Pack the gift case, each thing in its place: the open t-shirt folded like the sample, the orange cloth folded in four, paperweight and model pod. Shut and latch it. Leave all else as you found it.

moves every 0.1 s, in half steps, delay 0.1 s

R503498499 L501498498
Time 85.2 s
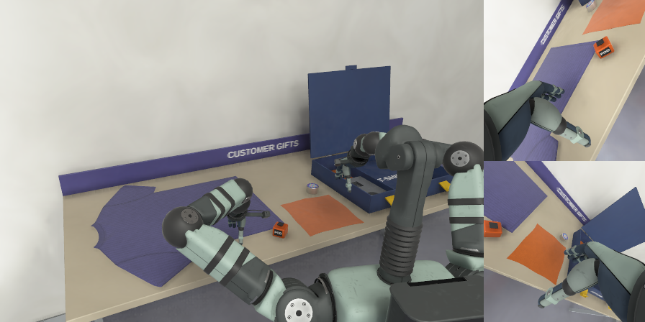C523 R585642532501600500488500599081t513490603i518589604m503590605r489590602e632588453 L494674504500600500512500401081t513510603i518411604m503411605r489410602e464613422

R501494498 L501494498
R502482496e498484504 L503480499e501482503
R502466496e501466503 L504464497e501464503
R504450497e499456502 L504450497e501452503
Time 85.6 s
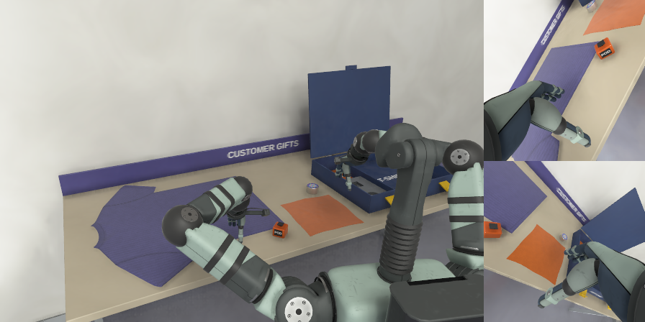C523 R585639532501600500488500599081t513490603i518589604m503590605r489590602e631587453 L494672504500600500512500401081t513510603i518411604m503411605r489410602e464612421

R504444497e496456500 L502442496e504452502
R503450499e496458500 L501448498e504454502
R503456499e496460503 L501454498e503456504
R503458499e498460504 L503460499e501458503
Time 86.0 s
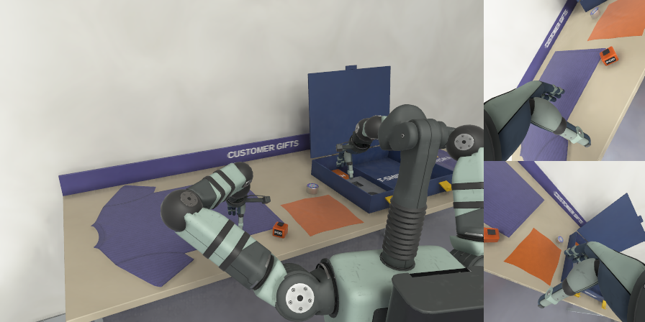C523 R585629532501600500488500599081t513490603i518589604m503590605r489590602e631577452 L494661504500600500512500401081t513510603i518411604m503411605r489410602e465602421

R501456498e498460504 L503456499e501458503
R502460496e500460504 L504460497e500458504
R504470497e503460506 L502468496e499462506
R504486497
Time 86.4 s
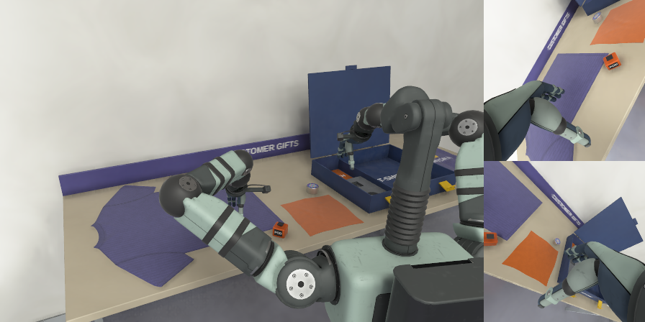C523 R585620532501600500488500599081t513490603i518589604m503590605r489590602e631568452 L494653504500600500512500401081t513510603i518411604m503411605r489410602e465593421

L503496499
hold
hold
hold
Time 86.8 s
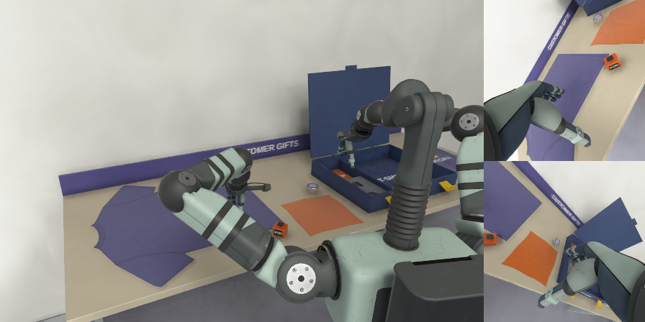C523 R585620532501600500488500599081t513490603i518589604m503590605r489590602e632565453 L494652504500600500512500401081t513510603i518411604m503411605r489410602e464591422

hold
B505502504
L501498498 B515506512
B526510520
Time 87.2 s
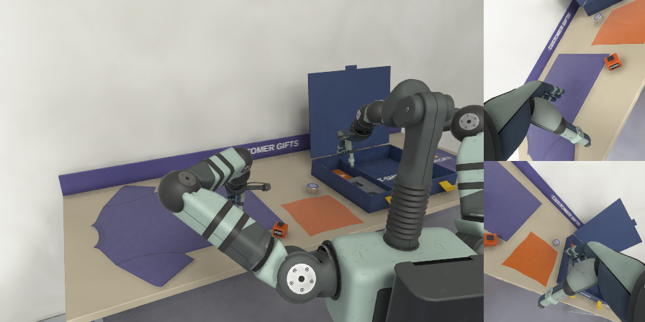C523 R584619532500600500487500599081t513490603i518589604m503590605r489590602e631565453 L493651504500600501513501401081t513510603i518411604m503411605r489410602e464591422

B535513527
R495502506 B543517534
B549520539
B552521542
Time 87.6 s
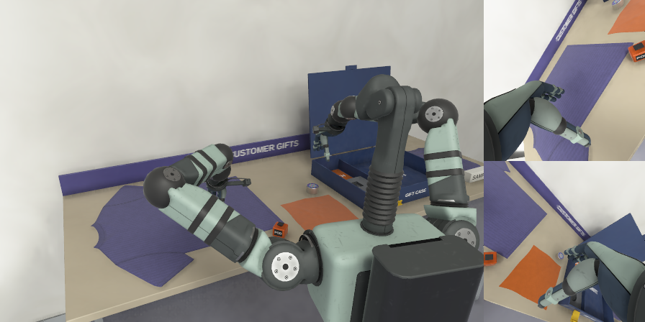C523 R563620548501600500479500598081t513490603i518589604m503590605r489590602e619565470 L475652511500600500521500402081t513510603i518411604m503411605r489410602e455591426

B553522542
B552522542
B549520539
B544517535
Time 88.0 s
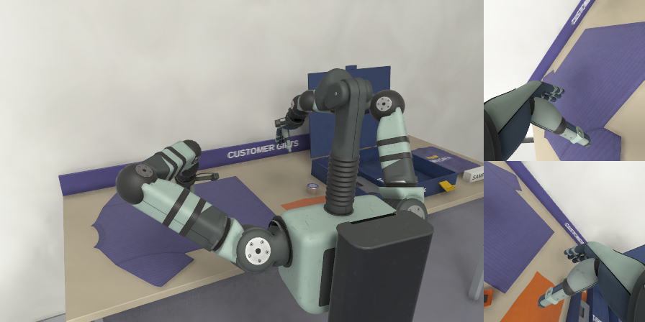C523 R532620565501600500467501594081t513490603i518589604m503590605r489590602e597565494 L449652518500600500533500406081t513510603i518411604m503411605r489410602e440591431

B537514529
B528511522
B517507514
hold
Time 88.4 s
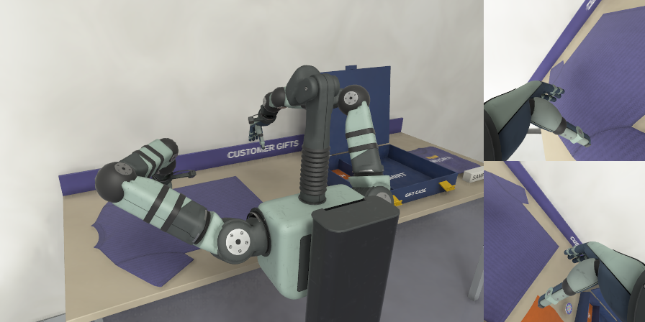C523 R511620574501600500460501592081t513490603i518589604m503590605r489590602e580565510 L432652521500600500540500408081t513510603i518411604m503411605r489410602e428591433

hold
hold
hold
hold
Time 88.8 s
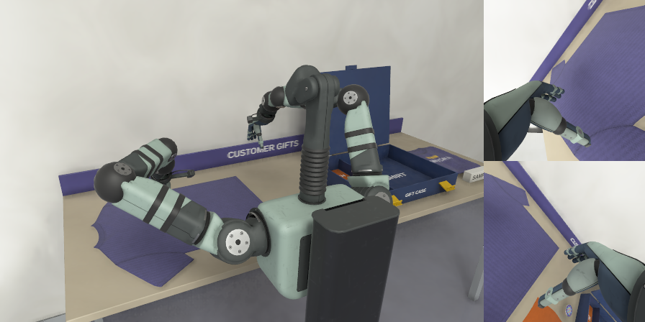C523 R511619573500600500459500591081t513490603i518589604m503590605r489590602e578565512 L432651520500600501541501409081t513510603i518411604m503411605r489410602e427591433

hold
hold
hold
hold
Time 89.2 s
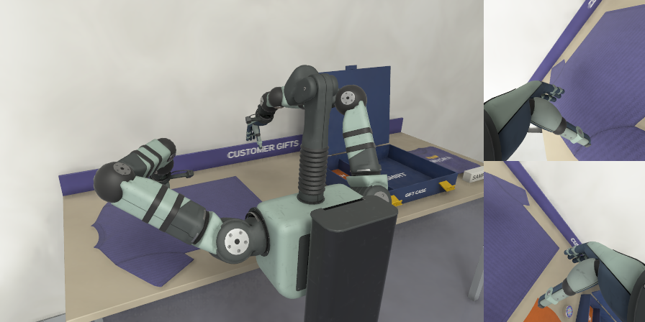C523 R510620574501600500459500591081t513490603i518589604m503590605r489590602e578565512 L431652521500600500541500409081t513510603i518411604m503411605r489410602e427591433

hold
R503502499 L502500496
R513514493500498500500t500503501i500497501m500496500r500496500 L503504486t500497501i500503501m500504500r500504500
R524528485500494500500t500507501i500493501m500493500r500493500 L504510471t500493501i500507501m500507500r500507500
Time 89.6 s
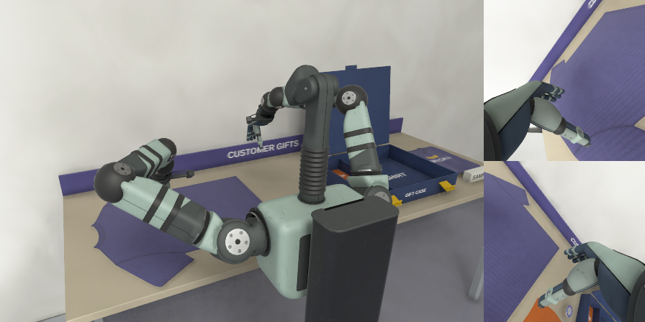C523 R510620574501600500459500591081t513490603i518589604m503590605r489590602e578565512 L431652520500600500541500409081t513510603i518411604m503411605r489410602e427591433

R538546479499490502500t500510501i500490501m500490500r500490500 L504518453t500490501i500510501m500510500r500510500
R547560475499488502500t500511500i500489500m500489500r500490500 L506524442t500489500i500511500m500511500r500511500
R548568473499488502500t500511500i500490500m500489500r500489500 L506528440t500489500i500510500m500511500r500511500e478554457
R544572476500488500500t500511500i500490500m500489500r500489500 L505532444t500489500i500510500m500511500r500511500e477562461
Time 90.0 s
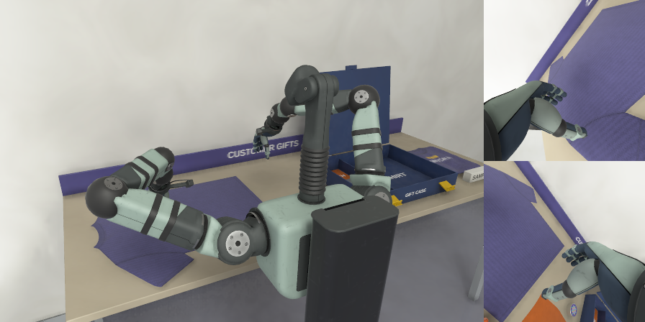C523 R518631570501600500453500588064t513501605i518577605m503578605r490578602e587566514 L432656510500600501541501409063t513499605i518423605m503422605r490422602e425596425

R539574477500486500500t500503500i500498500m500496500r500494500 L503536447t500497500i500502500m500504500r500506500e483562464
R538574479500486500500t500509500i500496500m500498500r500495500 L503536452t500491500i500504500m500502500r500506500
R536572478499486502500t500501500i500499500m500499500r500499500 L504538454t500499500i500501500m500501500r500501500
R533574479499488502500t500504500i500496500m500495500r500496500 L504540457t500496500i500504500m500505500r500504500
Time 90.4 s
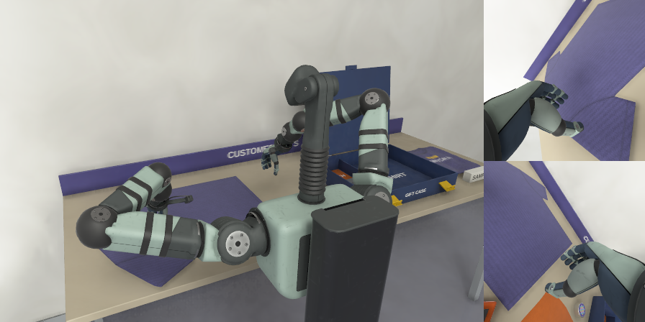C523 R525646565501600500444500583048t513510605i518570606m503571605r490569602e597569518 L432664500500600501541500409048t513490605i518430606m503429605r490431602e421609417

R529576484500488500500t500502500i500496500 L504540462t500499500i500501500m500501500r500502500
R525576486500488500500t500511499i500494500m500497500 L504542466t500487498i500507499m500503499
R523576487499486502500t500500499i500499500 L505544469t499500500i500501500m500501500
R520576488499486502500t500504500i500497500m500497500 L505544473t500496500i500503500m500503500
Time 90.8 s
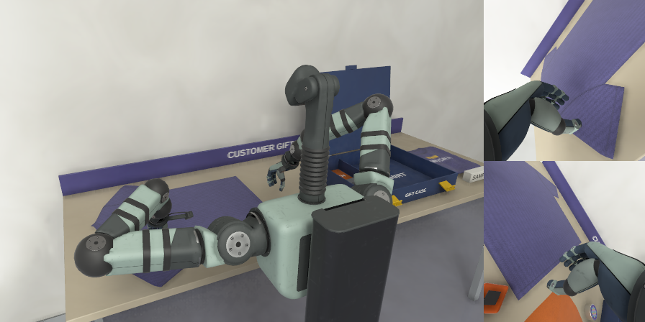C523 R531662562500600500437500577037t513516604i518565606m503567605r490566602e602575524 L433673492500600501541500409037t513483604i518434605m503432605r490433602e420623410

R516578490502488501500t500496501i500501500m500499500e507546542 L505544478t500505500i500499500
R513578493502492501500e500548543 L503548481t500502500m500501500e508538480
R510580494500496500500t500498500e492550541 L504552484e509528478
R508578493 L506552485
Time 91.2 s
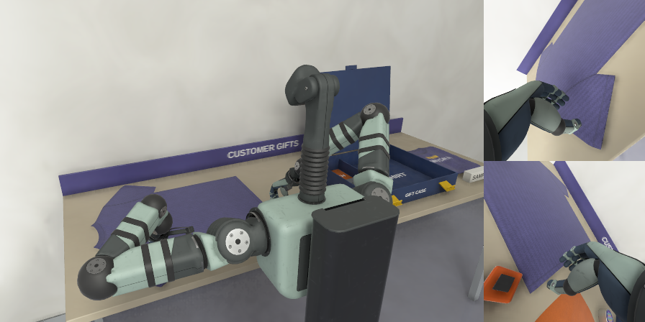C523 R534679561500600500431500572040t513513605i518565606m503565605r490566602e604584532 L433683488500600500541500409039t512486604i518434605m504434605r490433602e421634406

R505564496 L503542490
R504546497 L503530495
R504524497 L502516496
hold
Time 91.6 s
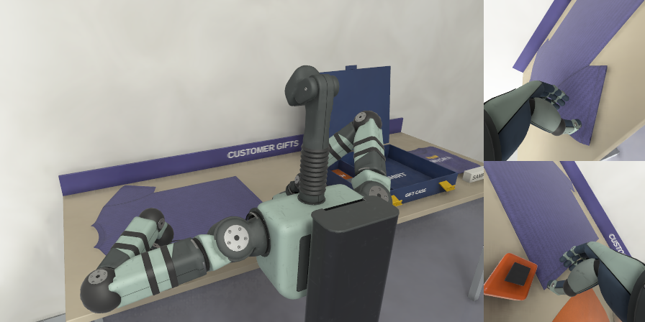C523 R534691560500600500430500572040t513513604i518566606m503565605r490566602e601592539 L434691486500600500541500409040t512487604i518434605m504434605r490433602e423639402

R503500499
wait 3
L503498499
hold
hold
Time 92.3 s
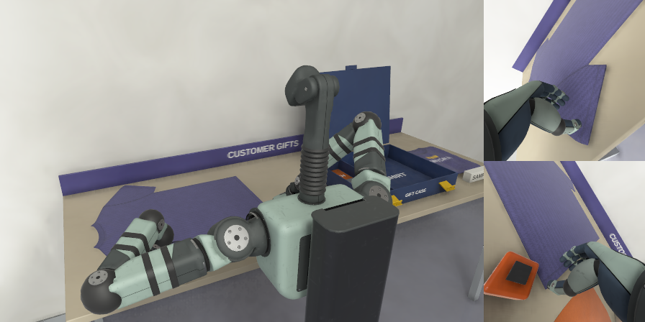C523 R534692560500600500430500572040t513513604i518566606m503565605r490566602e601593539 L434692486500600500541500409040t512487604i518434605m504434605r490433602e424639401

R503498499
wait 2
R501502498 L503502499
R500506500 L503506499
R497512501 L501512498
R496514503 L502516496
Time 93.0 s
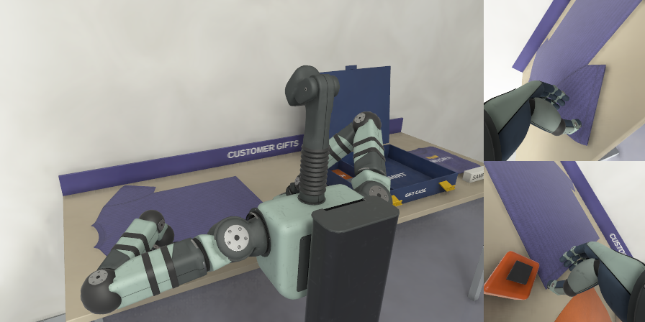C523 R534692560500600500430500572040t513513604i518566606m503565605r490566602e601593539 L434692486500600500541500409040t512487604i518434605m504434605r490433602e424639401

R496512503 L501516498
R499510502 L501510498
hold
L503500499
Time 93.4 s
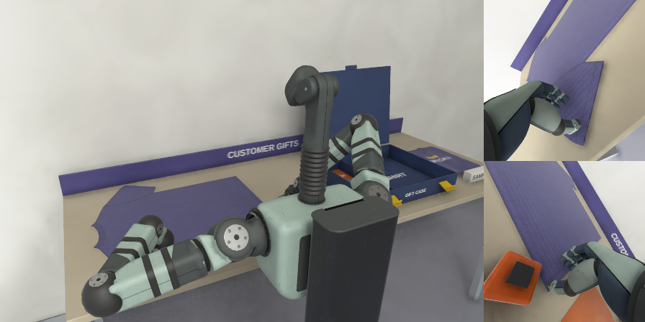C523 R533695561500600500430500572040t513513604i518566606m503565605r490566602e599595541 L434695486500600500541500409040t512487604i518434605m504434605r490433602e424641400

hold
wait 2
R501502498 L501500498
R501504498 L501502498
R503506499 L503504499
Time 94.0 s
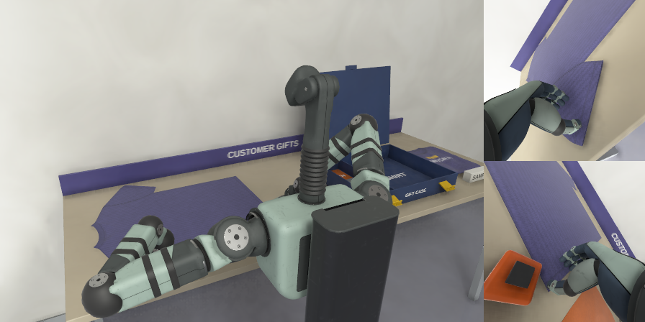C523 R533695561500600500430500572040t513513604i518566606m503565605r490566602e599596541 L434696486500600500541500409040t512487604i518434605m504434605r490433602e424641400

R502504501 L503504499
R502504501 L501504498
R501504498 L501504498
R501506498 L503504499
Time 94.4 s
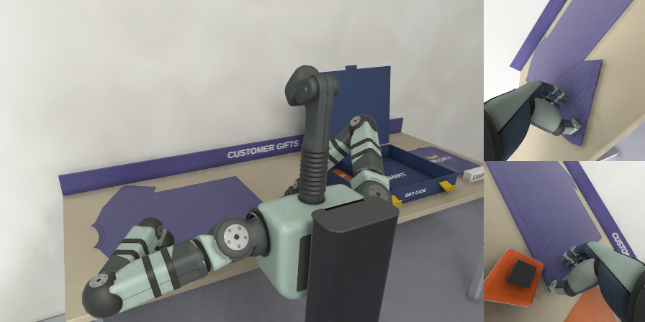C523 R533697561500600500430500572040t513513604i518566606m503565605r490566602e599596541 L434697486500600500541500409040t512487604i518434605m504434605r490433602e424641400

R503506499 L504504497
R503504499 L501504498
R504504497 L501502498
L503500499
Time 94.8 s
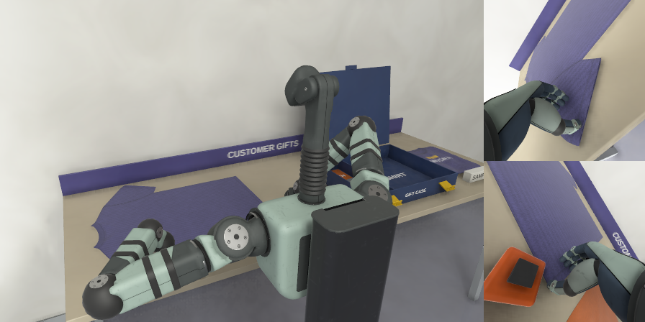C523 R533698561500600500430500572040t513513604i518566606m503565605r490566602e598597542 L434698486500600500541500409040t512487604i518434605m504434605r490433602e425642400

L503500499
hold
hold
R500500500
R500502500 L501500498
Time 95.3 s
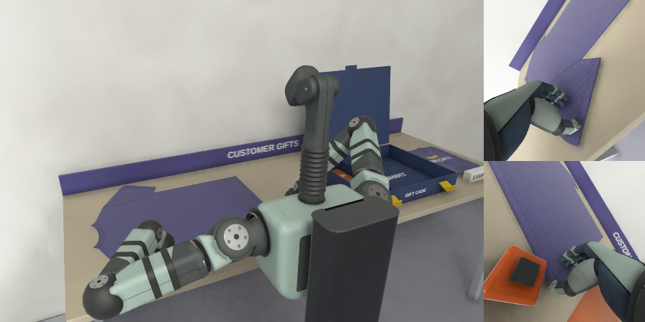C523 R533698561500600500430500572040t513513604i518566606m503566605r490566602e598598542 L434699486500600500541500409040t512487604i518434605m504434605r490433602e425642400

R501504498 L501502498
R503504499 L503504499
R503504499 L503504499
R503506499 L503504499
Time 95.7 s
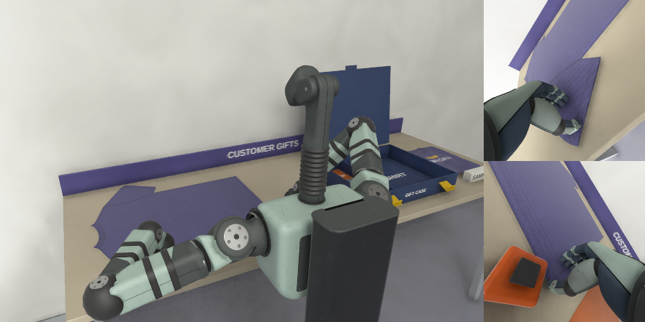C523 R533699561500600500430500572040t513513604i518566606m503565605r490566602e598598542 L434699486500600500541500409040t512487604i518434605m504434605r490433602e425642400

L503504499
R504504497 L501504498t500501500
L501504498498502499500
hold
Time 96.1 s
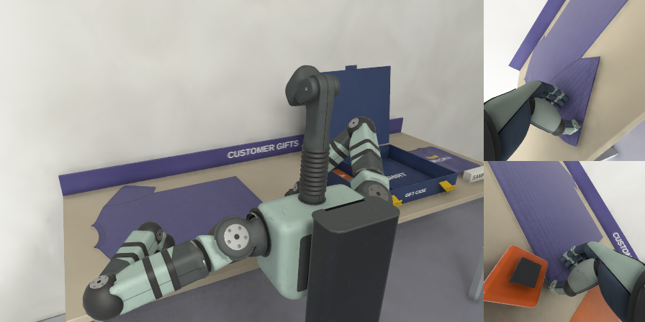C523 R533699561499600500430499572040t513513604i517565605m503565605r490566602e598598543 L434700486500600500541500409040t512487604i518434605m503434605r490433602e425642400

Lt501500500
Rm500501501 L502504496500500500500i500500501
hold
Lm500500501
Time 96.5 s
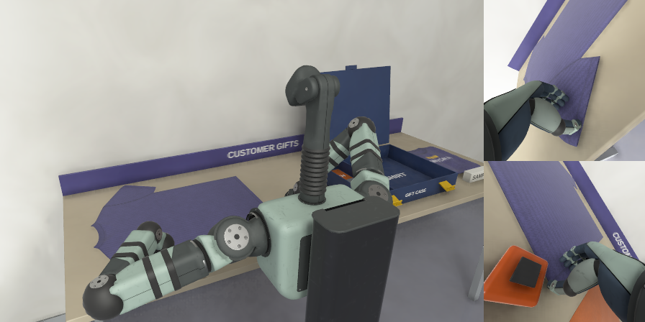C523 R533699561499600500430499572040t513513604i517566605m503565605r490566602e598598543 L434700486500600500541500409040t512487604i517434605m503435605r490433602e425642400

Ri500500499 L503504499t501501501
hold
Li501500500
Rt500502500i500499500m500499500r500498500 Lt500498500i500504499m500502500r500502500
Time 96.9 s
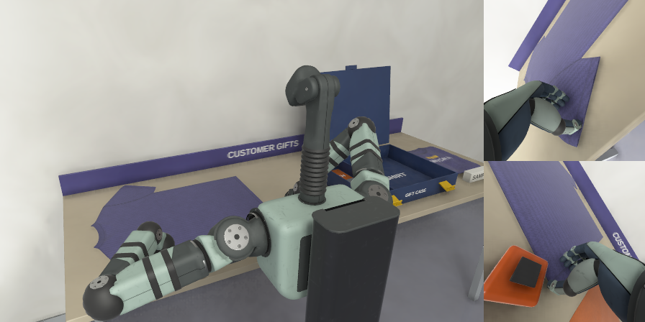C523 R533699561499600501430499572040t513514604i518566605m503566605r490566602e598598543 L434700486500600500541500409040t512487605i517435606m503435605r490433602e425642400

R500506500t500505500i500496501m500495500r500495500 L501504498t500495500i500507500m500505500r500505500
R499504502r500495500 L499502502t500494500i500506500m500505500
R499504502t500505500i500496500r500495500 L498502504i500505500m500505500r500505500
R499504502t500504500i500495500m500496500r500495500 L500504504t500494500i500507500m500505500r500505500
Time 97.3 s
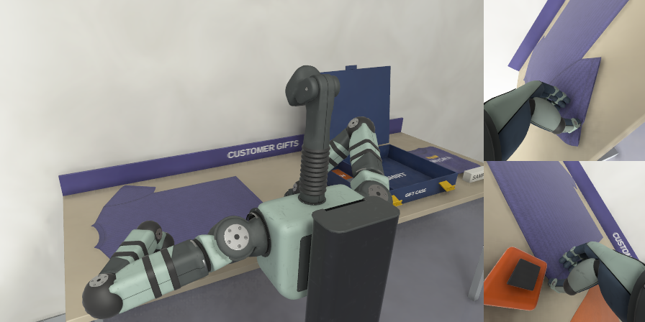C523 R533699562499600500430499572032t513517604i517562605m503562605r490562602e598598543 L434700487500600500541500409032t512484605i518440606m503440605r490438602e424641400

R498506504t500504500i500495500m500495500r500495500 L500504504t500494500i500506500m500505500r500505500
R498504504t500504500r500495500 L498502504t500494500i500506500m500505500r500505500
R501504503t500504500i500496500m500496500r500495500 L499504502t501493499i500507499m500505500r500505500
R501506503t500504500i500496500m500496500r500495500 L501504503t501493499i500507499m500505500r500505500
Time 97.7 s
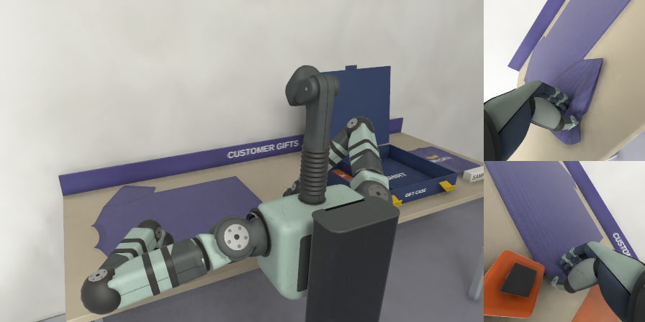C523 R532699563499600500430499572023t513522605i517557605m503557605r490556602e597598543 L433699488500600500541500409021t512479605i518446606m503445605r490444602e423640402

R499506502t500504500i500496500m500496500r500495500 L500502504i500507500m500505500r500505500
R499504502t500504500i500496500m500496501r500494500 L498502504t500495500m500505500r500505500
R499506502t500505500i500496501m500496501r500494500 L498502504t500496500i500506500m500505500r500505500
R499506502t500505500i500496501m500496501r500494500 L500504504t500496500i500507499m500505500r500505500
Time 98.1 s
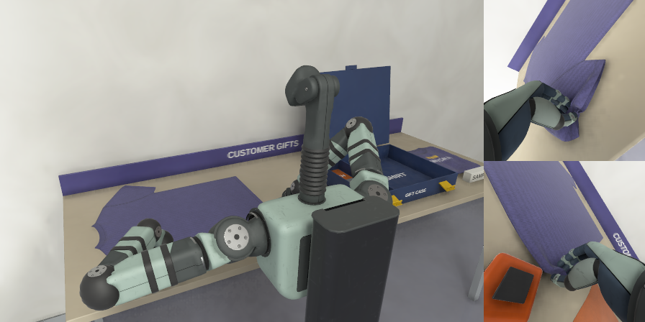C523 R531699564499600500430499572014t513526605i517552605m503552605r490549603e596598543 L433700489500600500541500409008t513473604i518453606m504452605r490450602e423638403

R501506503t500505500i500495500m500495500r500494500 L500504504t500495500i500507499m500505500r500505500
R501506503t499505500i500494500m500495500r500494500 L498502504t500495500i500506498m500505500r500505500
Rt499506500i500494500m500495500r500494499 Lt500494500m500505500r500506500
R503506499t499507499i500494499m500495500r500494499 L500504500t500498500m500505500r500506500
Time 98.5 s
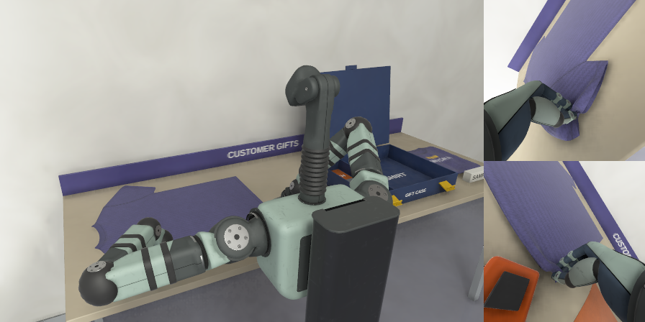C523 R530699564499600500430499572005t513529605i517546606m503546605r489543603e595599543 L432699490500600500541500409001t513472605i518459605m503457606r490456602e422636404

Rt500505499i500493498m500494500 Lt500490497i499505498m500502499r500505500
R503506499t500504499m500494500 Lt502477492i498511495m500506497
Rt500511497i500495499m500498499 L502504496t504467485i497517492m501508495
R504506497t501523492i499490496m500496497 Lt504465483i497518490m501509494
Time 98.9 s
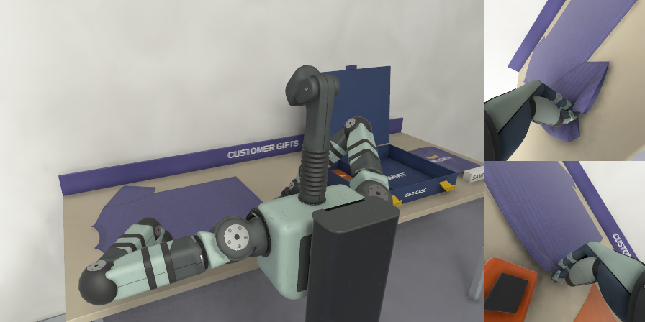C523 R530699565499600500430499572002t513528606i518543606m503542606r489538602e595598543 L432699490500600500541500409000t513472606i519461605m503459606r490461603e422636404

Rt503534485i498483492m501493495 Li495517491
Rt504537482i498481491m501491495
Ri498482491 Lm499509495
hold
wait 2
